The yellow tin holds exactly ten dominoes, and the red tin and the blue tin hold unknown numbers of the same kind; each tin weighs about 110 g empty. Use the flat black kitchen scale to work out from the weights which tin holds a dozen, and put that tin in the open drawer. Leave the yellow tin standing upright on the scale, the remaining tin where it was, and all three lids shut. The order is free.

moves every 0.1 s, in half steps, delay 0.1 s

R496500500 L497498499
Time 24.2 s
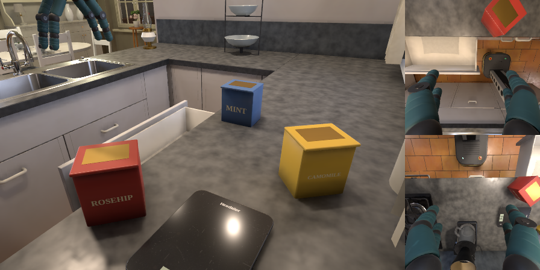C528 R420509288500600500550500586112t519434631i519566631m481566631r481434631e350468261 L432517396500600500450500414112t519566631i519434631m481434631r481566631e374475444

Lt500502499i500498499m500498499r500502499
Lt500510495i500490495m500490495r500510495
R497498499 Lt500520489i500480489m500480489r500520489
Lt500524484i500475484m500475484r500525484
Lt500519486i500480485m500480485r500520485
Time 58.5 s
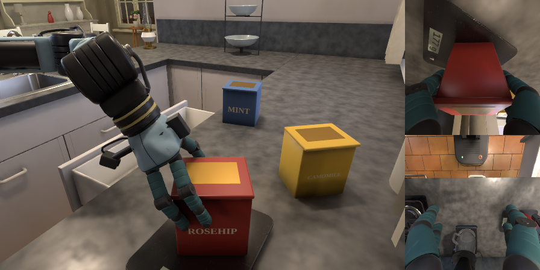C528 R421521288500600500550500586112t519434631i519566631m481566631r481434631e350480261 L496566329550587499502500600087t519552631i519449631m481436630r481554631e429524395

Lt500485502i500523502m500543502r500474502
Lt500480502i500526501r500468502
Li500523500m500533501r500467501
Li500522500m500531501
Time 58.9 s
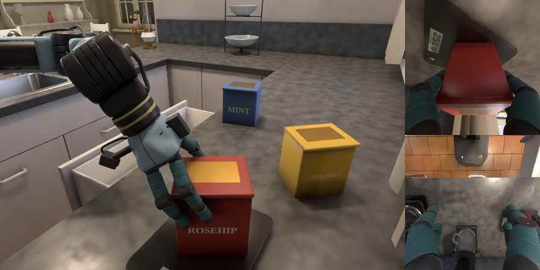C528 R420521288500600500550500586112t519434631i519566631m481566631r481434631e350480261 L496565329550587499502500600085t519554631i519453633m481446631r481555631e429524395

hold
hold
L497480499
L494460501
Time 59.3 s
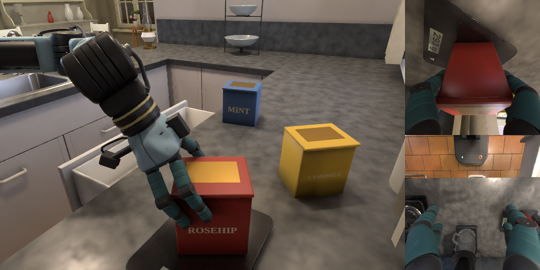C528 R421521288500600500550500586112t519434631i519566631m481566631r481434631e350480261 L496565329550587499502500600085t519554631i519452633m481446631r481555631e429524395

L483440505499498498500
L464436513499494498500
L437450525500490500500
L409474537500486500500e491486550
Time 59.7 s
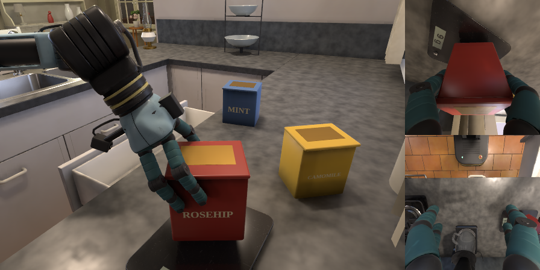C528 R421521288500600500550500586112t519434631i519566631m481566631r481434631e350480260 L492556330550586500500501600085t519554631i519452633m481446631r481555631e429521398

L381494547500482500500
L359508557500478500500
L346512563501476502500
L346514563501474502500
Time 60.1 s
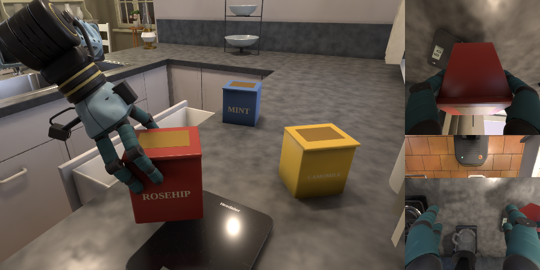C528 R421521288500600500550500586112t519434631i519566631m481566631r481434631e350481261 L472557339551586504489501599085t519554631i519452633m481446631r481555631e426521410

L362518558503476501500
L384524548503480503500
L417534534
L448540521502492504500
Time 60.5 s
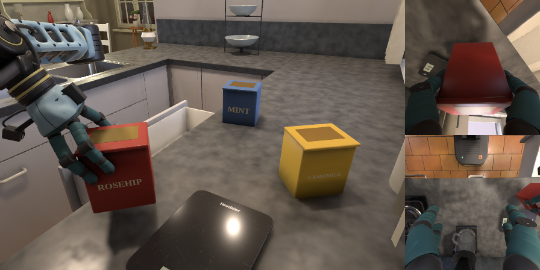C528 R420521288500600500550500586112t519434631i519566631m481566631r481434631e350481261 L452560347550586510478501598085t519554631i519452633m481446631r481555631e423523417

L474532509
hold
hold
hold
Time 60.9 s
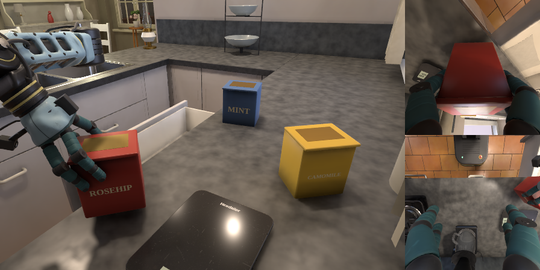C528 R421521288500600500550500586112t519434631i519566631m481566631r481434631e350481261 L449565348548587511476500597085t519554631i519452633m481446631r481555631e423524418

hold
hold
L496512500
L496526500
L496532500e500502500
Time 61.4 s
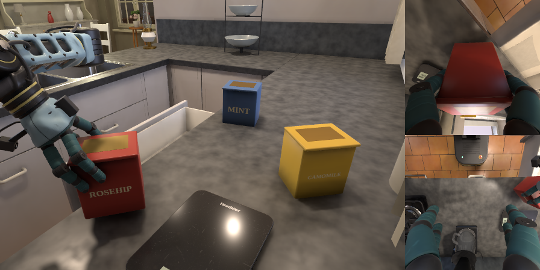C528 R421521288500600500550500586112t519434631i519566631m481566631r481434631e350481261 L449566348548587512476500597085t519554631i519452633m481446631r481555631e423524418

L497530499t500485502i500516500m500524502r500475502e500502500
L497518499t500495501i500505501m500508502r500492502
Lt500501500i500499500m500499500r500501500
Lt500503500i500497500m500498500r500503500
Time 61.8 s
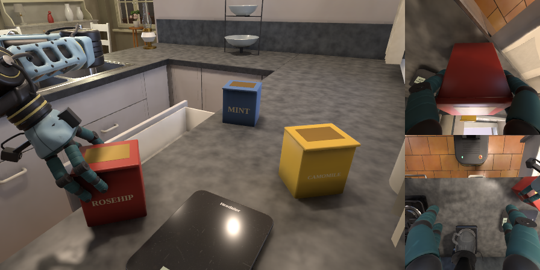C528 R420521288500600500550500586112t519434631i519566631m481566631r481434631e350481261 L449570348548587512476500597087t519554631i519451633m481444631r481556631e422525418

Lt500505500i500495500m500497500r500505500
Lt500517496i500479496m500485497r500516496
Lt500521493i500473492m500482494r500520493
Lt500514495i500474490m500483493r500515494
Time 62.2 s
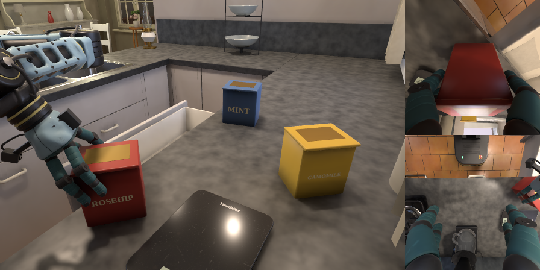C528 R421521288500600500550500586112t519434631i519566631m481566631r481434631e350481261 L449571348548587512477500597112t519570628i519435631m481430629r481570629e422525418

Lt500504498i500490495m500492496r500505497
Lt500498501i500499499m500499500r500499500
Li500504502m500503502
Lm500504502r500498501
hold
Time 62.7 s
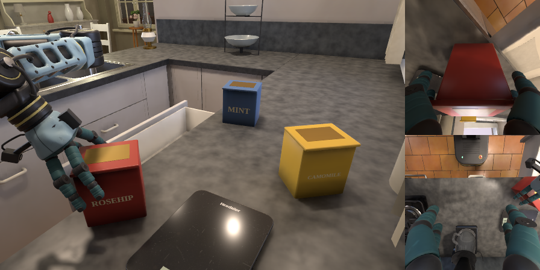C528 R421521288500600500550500586112t519434631i519566631m481566631r481434631e350481261 L449571348548587512477500597112t519573627i519426627m481426627r481574626e422525418

hold
L490486498t500507495i500493495m500493495r500507495
L481468495m500493495
L466442491r500506496
L459420487
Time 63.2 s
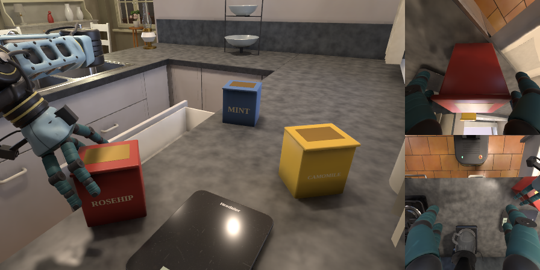C528 R421521288500600500550500586112t519434631i519566631m481566631r481434631e350481261 L447567348548587511477500597112t519580622i519421623m481420623r481580622e423524417

L474412485501500497500
L502416484e509456474
L547428484502498495500e507460477
L587438484501498493500e506464478
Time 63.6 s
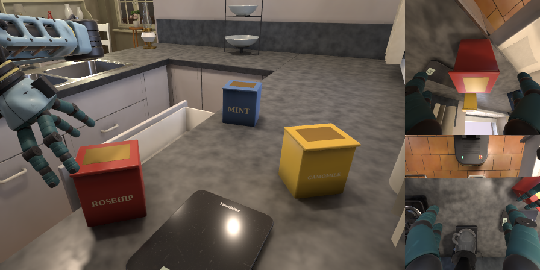C528 R420521288500600500550500586112t519434631i519566631m481566631r481434631e350481261 L446553345550586512476500597112t519580622i519420622m481419622r481580622e424518414

L623448486502500488500
L644454490502502484500
L655462496504504479500
L659470505504506474500
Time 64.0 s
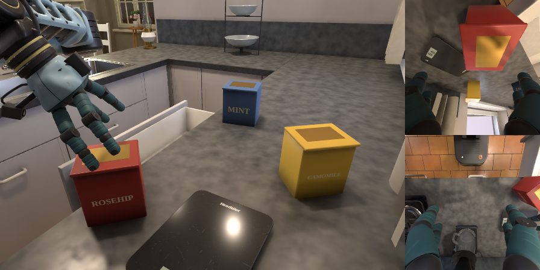C528 R421521288500600500550500586112t519434631i519566631m481566631r481434631e350481261 L468546343555583513477500597112t519580622i519420622m481419622r481580622e425515410

L659482514506510469500
L661494524506512465500
L658510536507516460500
L653526547507518456500
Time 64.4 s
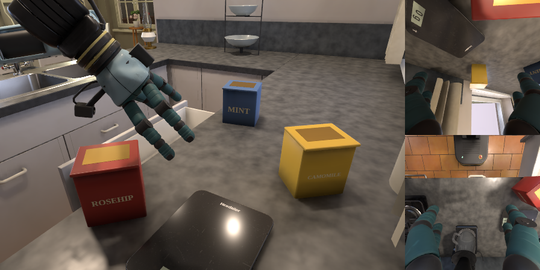C528 R420521288500600500550500586112t519434631i519566631m481566631r481434631e350481261 L495544346568573512482500598112t519580622i519420622m481419622r481580622e426517408

L646542559506522449500
L636556567505524446500
L621564572503526446500
L601568572502526449500
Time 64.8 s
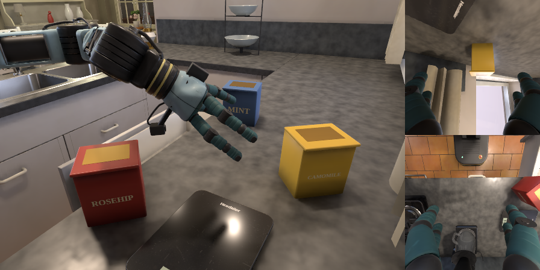C528 R421521288500600500550500586112t519434631i519566631m481566631r481434631e350481260 L516550355584555507492501600112t519580622i519420622m481419622r481581622e425521412

L577562562501524456500
L555554550500520465500
L535540535500514476500
L521528524500510485500
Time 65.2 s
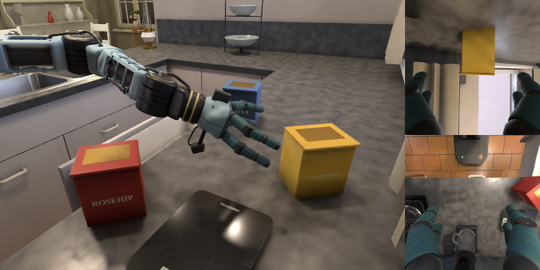C528 R421521288500600500550500586112t519434631i519566631m481566631r481434631e350481260 L531560365594533496504501600112t519580622i519420622m481419622r481581622e422529418

L509514511500506491500
L502506506
hold
hold
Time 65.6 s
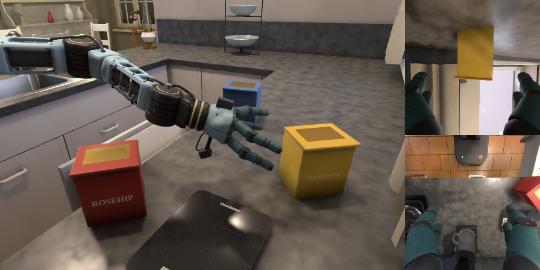C528 R421521288500600500550500586112t519434631i519566631m481566631r481434631e350481260 L532562367595529493507500600112t519580622i519420622m481419622r481581622e422530419

L496498500
hold
L502500499
L515504500
L537510499
L560518498
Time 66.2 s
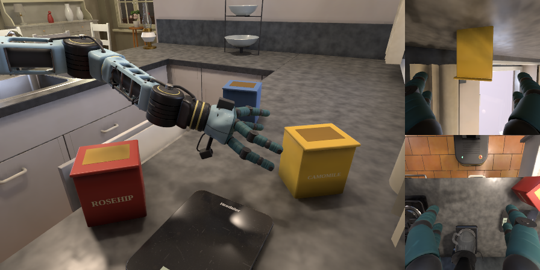C528 R420521288500600500550500586112t519434631i519566631m481566631r481434631e350481260 L533562367595529493507500600112t519580622i519420622m481419622r481581622e422530418

L575522496e529510416
L575522496
L564516496500502500500t500498501i500504502m500503502r500496502
L548510499t500492504i500513506m500512506r500487506
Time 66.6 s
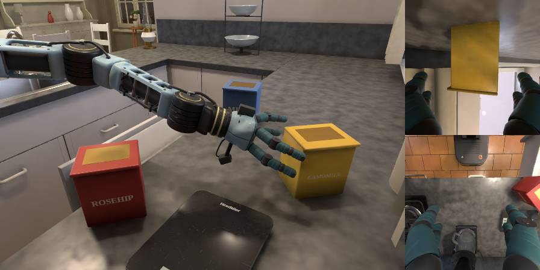C528 R421521288500600500550500586112t519434631i519566631m481566631r481434631e350480260 L546567367595530493507500600112t519580622i519420622m481419622r481580622e427533403

L529504501t500497502i500505503m500505503r500495503
Lt500491504i500514506m500514506r500486506
Lt500500501i500500501m500502502r500500501
Lt500503499i500494498m500495498r500506498
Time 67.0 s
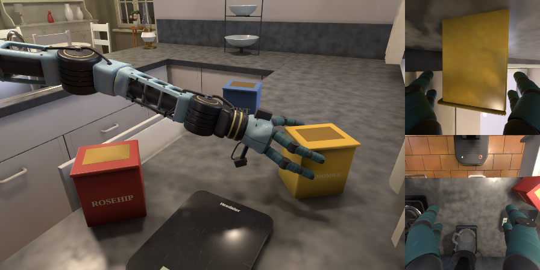C528 R421521288500600500550500586112t519434631i519566631m481566631r481434631e350480260 L551568367595530492508500600112t519573626i519430627m481430627r481570627e428534396

Lt500494504i500503503m500500501r500497503
Lt500490506i500508504m500497499r500492504
Lt500489505i500511504r500488504
Lt500490502i500510502r500489502
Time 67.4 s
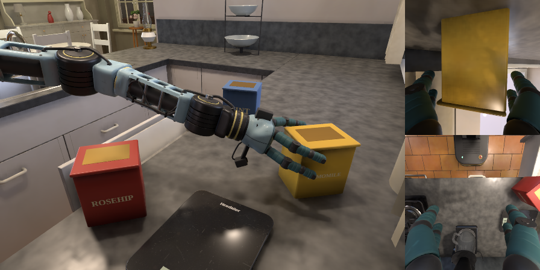C528 R421521288500600500550500586112t519434631i519566631m481566631r481434631e350480260 L552568367595530492508500600112t519568630i519432630m481427627r481568630e428534396

Lt500487501i500514501m500498499r500486501
Lt500487500i500513500r500487500
Lt500488500i500512500r500500501
Lt500499501i500505502m500509504r500493502
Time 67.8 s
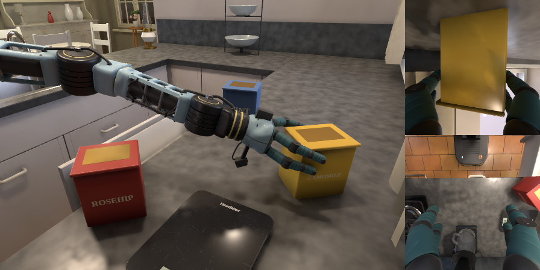C528 R421521288500600500550500586112t519434631i519566631m481566631r481434631e350480260 L552568367595530492508500600095t519555631i519444631m481425626r481557631e428534396

Lt500492502i500518503m500523508r500480503
Lt500482502i500530502m500533509r500466501
Lt500479501i500532500r500464500
Li500529500m500525506r500463500
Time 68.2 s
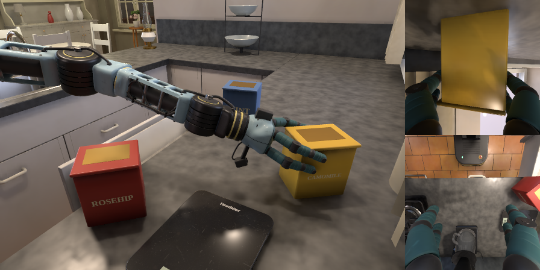C528 R420521288500600500550500586112t519434631i519566631m481566631r481434631e350480260 L552568367595529492508500600091t519555631i519448632m481432629r481557631e428534396

Li500527501m500522506
Lt500478502
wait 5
L493496499
Li500528500m500521505
hold
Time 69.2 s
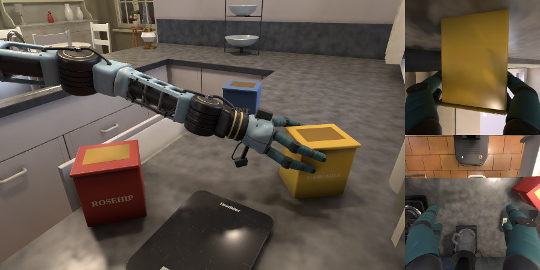C528 R421521288500600500550500586112t519434631i519566631m481566631r481434631e350480260 L551568367595530492508500600089t519554632i519449632m481434629r481557632e428534397

hold
hold
L494476501
L493454499499502498500t500478501m500519505r500462499
L482436495499508498500
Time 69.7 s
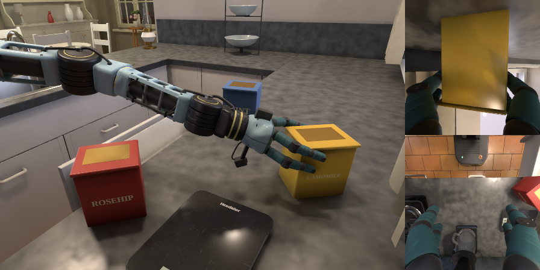C528 R421521288500600500550500586112t519434631i519566631m481566631r481434631e350480260 L551567366595530492508500600089t519554632i519449632m481434629r481557632e428533397

L470430487499516498500
L448442477500530500500
L430460465502546499500
L410476454502560499500
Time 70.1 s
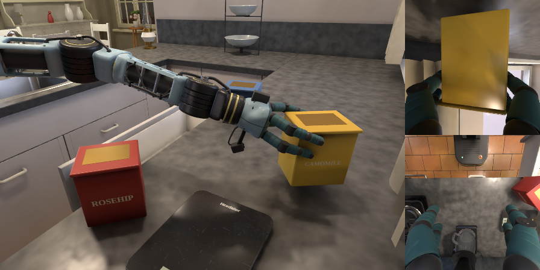C528 R421521288500600500550500586112t519434631i519566631m481566631r481434631e350480260 L547557364594529483518500598089t519554632i519449632m481434629r481556632e426527409

L397484444500570500500m500518505
L388488438499576498500
L386488438497578499500e482416528
L386490443497578499500e484424513
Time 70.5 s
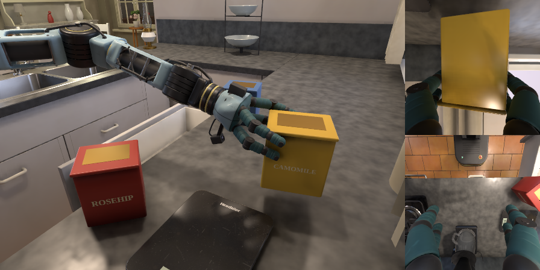C528 R421521288500600500550500586112t519434631i519566631m481566631r481434631e350480260 L531554353581529449554499584089t519554632i519449632m481434629r481556632e421518420

L385492445501578502500e492450506
L384494444501580502500e494478502
L388494444503578501500m500517505e503500497
L401500449503568501500e509516492
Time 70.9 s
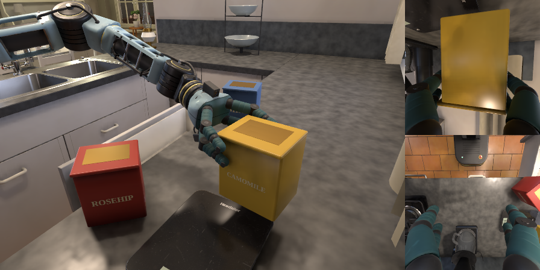C528 R421521288500600500550500586112t519434631i519566631m481566631r481434631e350481260 L513553343553528420584500555089t519554632i519449632m481434629r481556632e419512422

L418506457503556501500e512524488
L443520468503540501500e511530486
L463532481500526500500e511534486
L481528491
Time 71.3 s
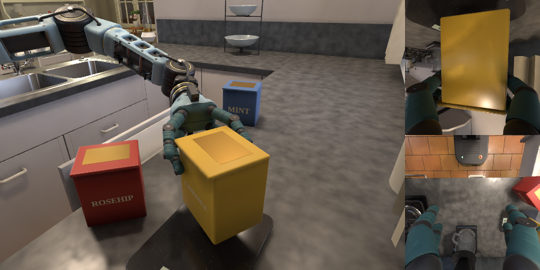C528 R421521288500600500550500586112t519434631i519566631m481566631r481434631e350481260 L500554336527529408596500528089t519554632i519449632m481434629r481556632e421516421

Lm500516504
L493504499
hold
hold
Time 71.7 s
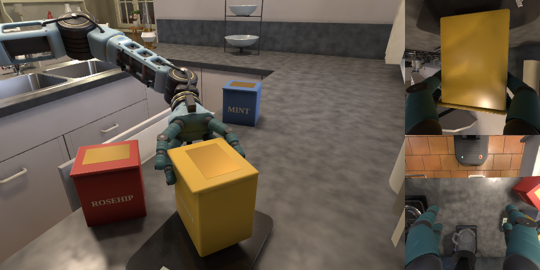C528 R421521288500600500550500586112t519434631i519566631m481566631r481434631e350480260 L499558335523529407597500524089t519554632i519449632m481434629r481556632e421518420

hold
L496512500
L497526499e504522494
L496534500
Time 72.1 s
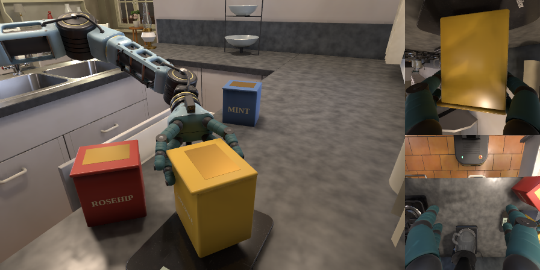C528 R421521288500600500550500586112t519434631i519566631m481566631r481434631e350480260 L499559335523529407597500524089t519554632i519449632m481434629r481556632e421519420

L496530500t500484501i500522501m500511504r500472501
L496518500t500495501i500507501m500504502r500491502
Lt500501500i500499500m500499500r500501500
Lt500503500i500497500m500498500r500503500
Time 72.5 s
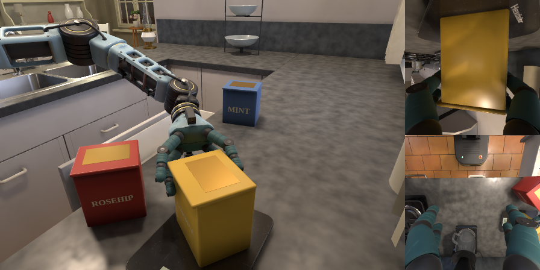C528 R421521288500600500550500586112t519434631i519566631m481566631r481434631e350481260 L499563335523529407597500524090t519554632i519448632m481433628r481556632e421521420

Lt500505500i500495500m500496500r500504500
Lt500518495i500479495m500487494r500517495
L498500501t500521492i500476492m500483490r500520492
Lt500516493i500481493m500487491r500515493
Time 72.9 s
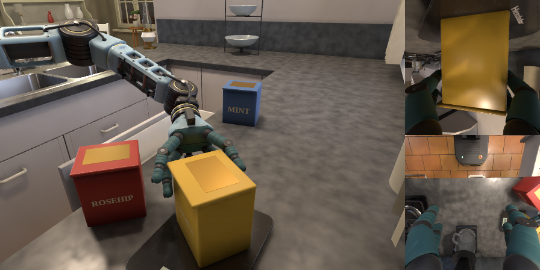C528 R421521288500600500550500586112t519434631i519566631m481566631r481434631e350481260 L499564335523529407597500524112t519567630i519436630m481424626r481567630e422522419

Li500491495m500499498
Li500497498m500505503
hold
hold
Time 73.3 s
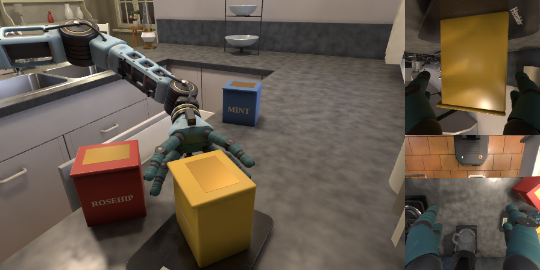C528 R420521288500600500550500586112t519434631i519566631m481566631r481434631e350481260 L499564335523529407597500524112t519578624i519423624m481420622r481578624e422522420

L495484504m500502501
L494464511
L490430526
L485404537500502500500
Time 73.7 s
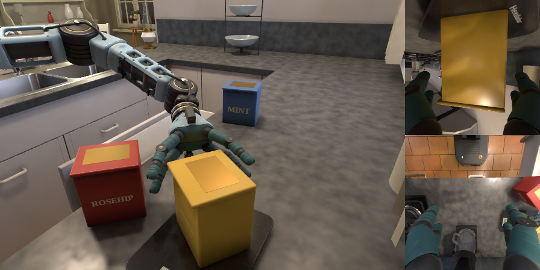C528 R421521288500600500550500586112t519434631i519566631m481566631r481434631e350481260 L499562336523529407597500524112t519578624i519422624m481422624r481578624e421521421

L477392547502504499500
L463398551503508501500t500497502i500503502m500503502r500497502
L439422555504514500500t500494503i500507504m500506503r500492504
L412450558507524501500t500497502i500503502m500503502r500497502
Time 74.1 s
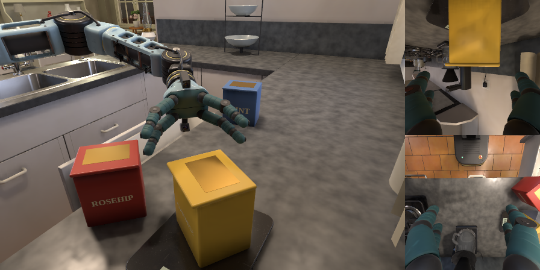C528 R420521288500600500550500586112t519434631i519566631m481566631r481434631e350481260 L495545344521530407597500522112t519577625i519424625m481424624r481577625e414516430

L384472564510532502500t500493503i500508504m500507504r500491504
L365484570513540501500t500501500i500499500m500499501r500501500
L352490571518546501500i500498499m500499500r500502499
L347494569526550500500
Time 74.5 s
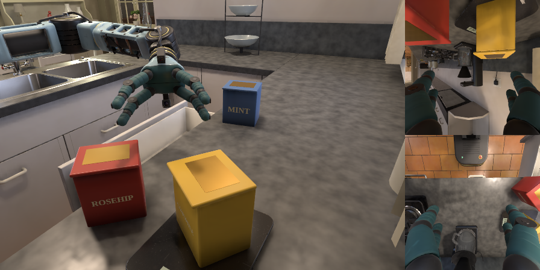C528 R421521288500600500550500586112t519434631i519566631m481566631r481434631e350481260 L477540354506535406600499506112t519572627i519428628m481427627r481571628e403522441

L344498563536556497500m500499499
L348500557545562493500
L362504543555566485500
L381506528561566480500
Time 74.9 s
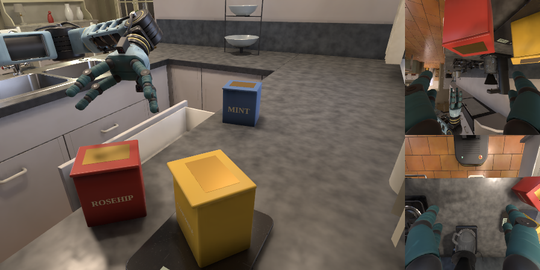C528 R420521288500600500550500586112t519434631i519566631m481566631r481434631e350481260 L452540364481552417597499477112t519575626i519425626m481426626r481574626e396526446

L407510508564562472500
L429512492566558467500
L450514476565556459500
L467516464564552452500
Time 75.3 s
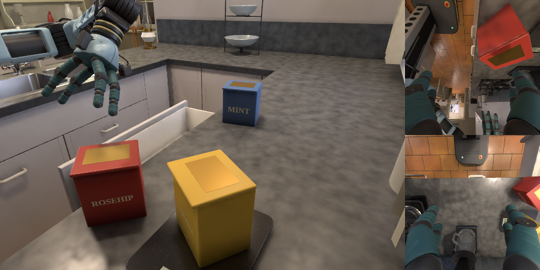C528 R421521288500600500550500586112t519434631i519566631m481566631r481434631e350481260 L437543366469580449584499446112t519575626i519425626m481426626r481574626e401521442

L483518455562548447500
L491520449558546442500e557430431
L497520447552544438500e551428426
L500520445547544434500
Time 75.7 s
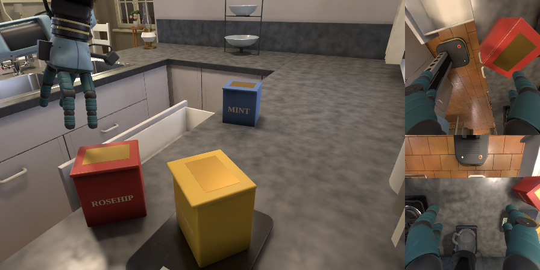C528 R421521288500600500550500586112t519434631i519566631m481566631r481434631e350481260 L435546361483597484568500427112t519575626i519425626m481426626r481574626e409513435

L500522445544544431500
L498524446539544429500
L499522448533540431500
L497522453527538436500
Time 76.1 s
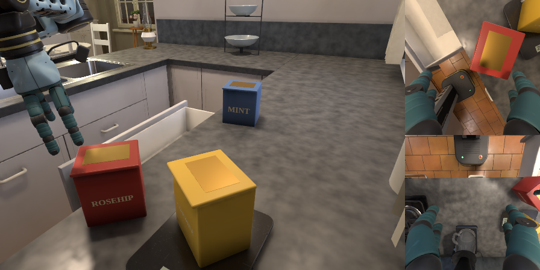C528 R420521288500600500550500586112t519434631i519566631m481566631r481434631e350481261 L436550352525596512545500411112t519575626i519425626m481426626r481574626e417500420

L498518461518532446500
L498514470512524458500
L498510479507516471500
L496506486505512481500
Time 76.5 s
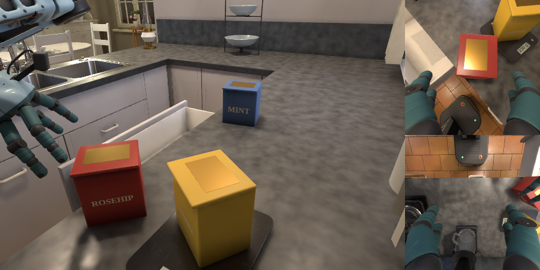C528 R420521288500600500550500586112t519434631i519566631m481566631r481434631e350481261 L437553346552584516530500405112t519575626i519425626m481426626r481574626e420497412

hold
hold
hold
hold
